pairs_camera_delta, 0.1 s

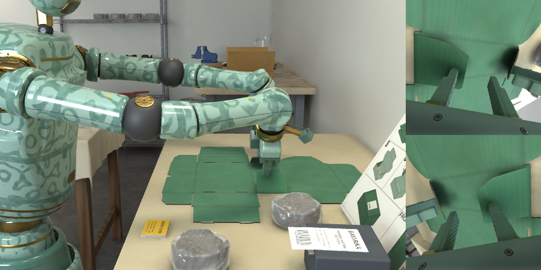R 160 71 1162, 2 63 77, -2 77 -63, 48. L 165 44 1277, -1 94 -35, -3 -35 -93, 48. Base. Camera 418, 0 -97 -25

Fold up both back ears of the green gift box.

R: position x=+1 y=+20 z=+8 rotation rx=+0.0 ry=+0.1 rz=+0.0 grip=+1 | L: position x=+2 y=+20 z=+3 rotation rx=-0.1 ry=-0.1 rz=-0.1 grip=+1 | base forward=+0 left=+0 turn_left=+0.0
